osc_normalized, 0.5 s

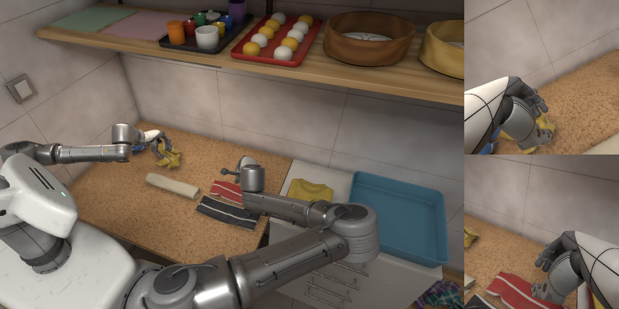R 638 -112 983, 10 40 -91, 98 10 15, 30, tips 15 28 134, 26 74 135, 7 74 135, -11 44 71. L 666 251 964, 10 -19 -98, -100 -1 -10, 30, tips 15 -27 134, 26 -74 136, 7 -74 135, -11 -43 71. Base. Camera -26 -429 1806, 64 33 -69, 40 -91 -5

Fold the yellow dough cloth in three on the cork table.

[-0.069, -0.022, 0.006, 0.225, 0.026, -0.049, 0.39, 0.000, 0.000, 0.000, 0.000, 0.000, 0.000, 0.000, 0.000, 0.000, 0.000, 0.000, 0.000, 0.015, 0.032, -0.075, -0.080, -0.039, 0.299, 0.53, 0.004, -0.021, -0.004, 0.000, 0.015, 0.000, 0.001, 0.020, 0.002, 0.000, 0.002, 0.008, 0.000, 0.000, 0.000]
